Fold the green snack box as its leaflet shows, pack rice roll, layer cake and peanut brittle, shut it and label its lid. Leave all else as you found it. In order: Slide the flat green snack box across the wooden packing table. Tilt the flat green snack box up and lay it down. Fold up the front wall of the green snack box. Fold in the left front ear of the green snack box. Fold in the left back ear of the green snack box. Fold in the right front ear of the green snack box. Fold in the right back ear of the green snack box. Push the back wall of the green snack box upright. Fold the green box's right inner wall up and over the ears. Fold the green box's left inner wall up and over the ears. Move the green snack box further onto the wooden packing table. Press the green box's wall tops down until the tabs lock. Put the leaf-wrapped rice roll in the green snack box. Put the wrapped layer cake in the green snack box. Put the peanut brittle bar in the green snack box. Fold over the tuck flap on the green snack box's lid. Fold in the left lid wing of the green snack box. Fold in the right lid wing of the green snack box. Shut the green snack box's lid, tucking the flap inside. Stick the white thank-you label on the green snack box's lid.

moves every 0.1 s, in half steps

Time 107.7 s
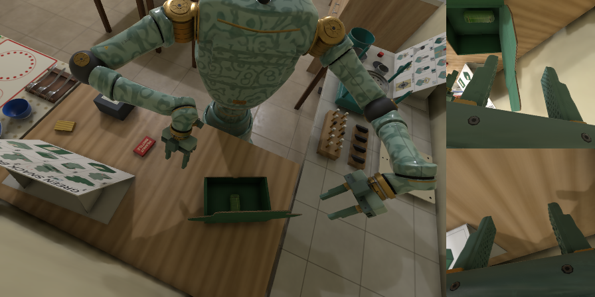C563 R477680322485592463584492447063e420618365 L589644276433571478500470405050e650628354

R394502546506532497500
R394502546506532497503
R394502546505530496500
R395504544505530496503
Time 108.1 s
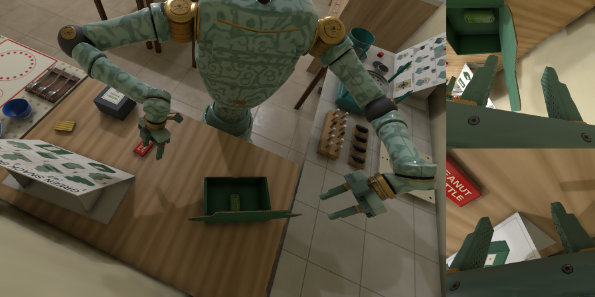C563 R455681332481594470570492429069e408615386 L589644276433571478500470404050e650628354

R394504546506530497500
R397502545506530497503
R397500545505530496500
R397502545505530496500
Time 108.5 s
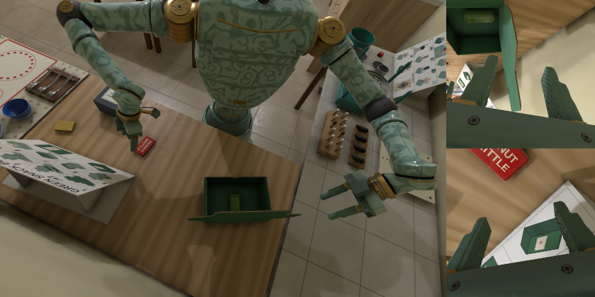C563 R433682342479595479552493415072e403611407 L589644276433571478500470405050e650628354

R396502547505530496500
R397502545505530496505e501486571
R397502545505530496500e506492562
R397502545505530496503e507492556
